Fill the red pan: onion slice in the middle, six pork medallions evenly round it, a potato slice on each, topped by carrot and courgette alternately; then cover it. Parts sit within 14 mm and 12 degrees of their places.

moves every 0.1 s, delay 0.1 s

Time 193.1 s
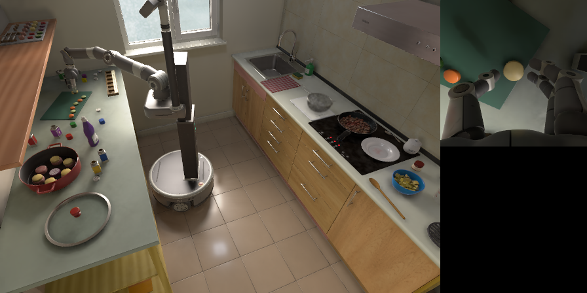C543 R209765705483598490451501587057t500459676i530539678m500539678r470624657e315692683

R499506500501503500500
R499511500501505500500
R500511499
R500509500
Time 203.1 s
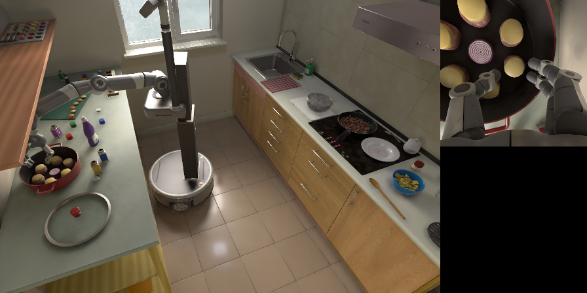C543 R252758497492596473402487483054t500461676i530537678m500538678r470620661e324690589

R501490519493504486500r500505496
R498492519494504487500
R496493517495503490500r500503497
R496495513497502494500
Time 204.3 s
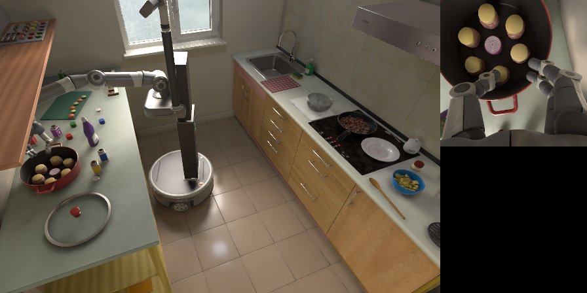C543 R251752508513591460401511493057t500459676i530540679m500539679r470625657e317690600

Rt500458503i500562493m500541502
Rt500455498i500570479m500545499
Rt500470496i500544483m500538497
Rt500485496i500522487m500535494
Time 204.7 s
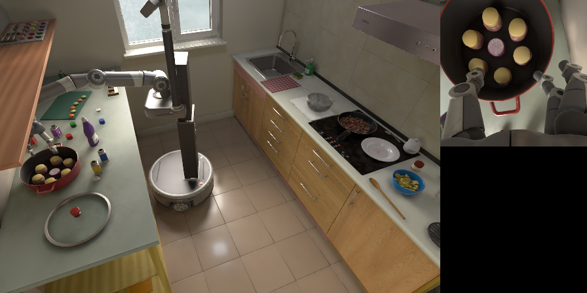C543 R254750507513591460401511492119t500414679i530613666m500556685r470625657e317688601

R492506505t500491496i500510493m500542490
Rt500494498i500508493m500548487
Rt500497499i500506495m500553483
Rm500553479
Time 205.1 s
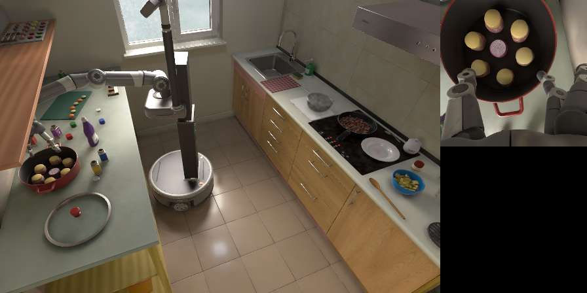C543 R254750507514590459401511491140t500406676i530623658m500569685r470625657e317688601

Rt500501500m500551476
Rm500544476
R494501503500502499500t500508499m500502496
R496496503498501499500t500512499m500481503
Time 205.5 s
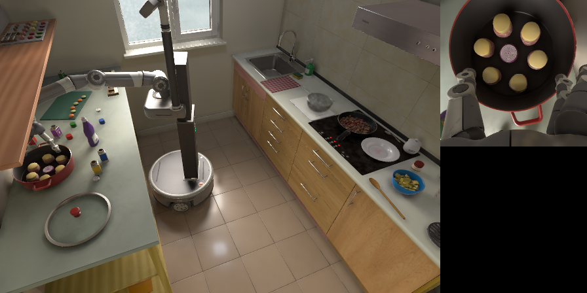C543 R252752508514590460401512491153t500408676i530625656m500603672r470625657e317690601

R497496503495501498500t500511499m500476506
R499497502491501496500t500509500m500480504
R501501509489500496500t500508500m500484502e485495537
R503505523490499496500t500507500m500486501e484491553
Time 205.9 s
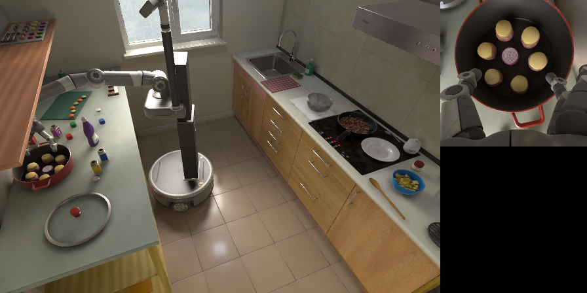C543 R251751509518586451402515491133t500422676i530625656m500578678r470625657e315690605

R504506535492499497500t500506500m500488500e487489559
R505508543495499499500t500505500m500489500
R506508546498499501500t500506500m500489500
R507505547500500502500t500507499m500488500
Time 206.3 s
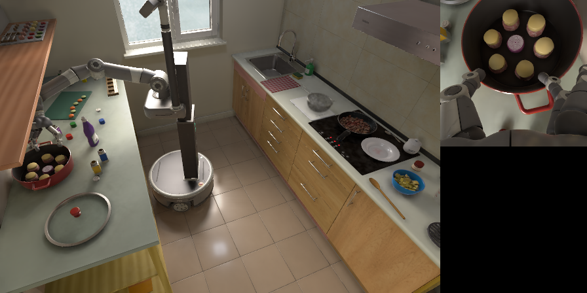C543 R254753524521580443402516487109t500429676i530625656m500561678r470625657e309685629

R505506553502501503500t500509500m500488500
R502504558503503504500t500509500m500488493
R502500559503504505500t500509500m500488488e515475549
R505492555503504506500t500510499m500488483e520473546
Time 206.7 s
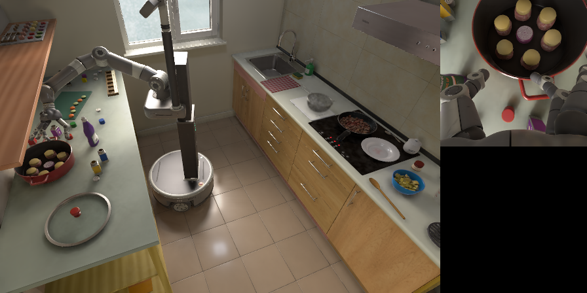C543 R257753547512582443401505486079t500439676i530625656m500541672r470625657e314671656

R507486550503504507500t500510500m500496493
R509484543502503508500t500510499m500497494
R509485542502502509500t500512493m500498497
R507487544502501510500t500512488
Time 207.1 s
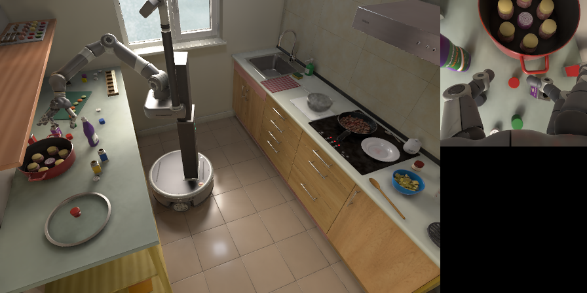C543 R260747565500583445401494491063t500449676i530625656m500535662r470625657e324661669

R505489545502501510500t500512485
R504492545502501510500t500509491i500499501m500498499r500499501e532484530
R502495546501502511500t500503502i500495504m500495499r500495504
R500498548501502511500t500497503i500500501m500501500r500500501
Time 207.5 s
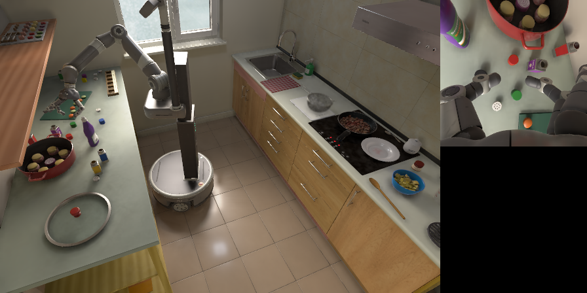C543 R262743588482583447403475493045t500464662i530624658m500531660r470624658e343649686

R498501548502502510500t500500497i500501499m500502501r500501499
R496503546502502510500t500501495m500502500
R493505545503501508500t500500499i500498502m500497499r500498502
R490507545504500506500t500500499i500501500m500501500r500501500
